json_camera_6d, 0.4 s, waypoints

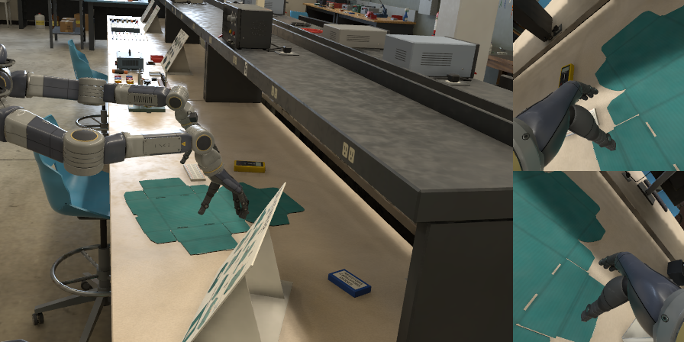R -100 114 1643, -21 94 26, 88 6 47, 96, tips 15 -12 123, 21 106 124, 4 106 125, -13 107 122, -28 104 102. L -198 -30 2003, -21 95 23, -88 -8 -48, 96, tips 15 12 123, 21 -106 124, 4 -106 125, -13 -107 122, -28 -104 102. Base. Camera 1623, 7 -94 -33
{"right": {"position": [-0.100, 0.114, 1.643], "rotation": [-0.423, -0.330, 0.844, 0.883, 0.062, 0.466], "gripper": 0.096, "thumb": [0.015, -0.012, 0.123], "index": [0.021, 0.106, 0.124], "middle": [0.004, 0.106, 0.125], "ring": [-0.013, 0.107, 0.122], "little": [-0.028, 0.104, 0.102]}, "left": {"position": [-0.198, -0.030, 2.003], "rotation": [0.434, 0.304, -0.848, -0.876, -0.079, -0.476], "gripper": 0.096, "thumb": [0.015, 0.012, 0.123], "index": [0.021, -0.106, 0.124], "middle": [0.004, -0.106, 0.125], "ring": [-0.013, -0.107, 0.122], "little": [-0.028, -0.104, 0.102]}, "base": [0.000, 0.000, 0.000]}

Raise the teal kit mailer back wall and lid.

{"right": {"position": [-0.100, 0.114, 1.644], "rotation": [-0.423, -0.329, 0.844, 0.882, 0.063, 0.466], "gripper": 0.096, "thumb": [0.015, -0.012, 0.123], "index": [0.021, 0.106, 0.124], "middle": [0.004, 0.106, 0.125], "ring": [-0.013, 0.107, 0.122], "little": [-0.028, 0.104, 0.102]}, "left": {"position": [-0.194, -0.018, 2.000], "rotation": [0.425, 0.326, -0.844, -0.882, -0.063, -0.468], "gripper": 0.096, "thumb": [0.015, 0.012, 0.123], "index": [0.021, -0.106, 0.124], "middle": [0.004, -0.106, 0.125], "ring": [-0.013, -0.107, 0.122], "little": [-0.028, -0.104, 0.102]}, "base": [0.000, 0.000, 0.000]}
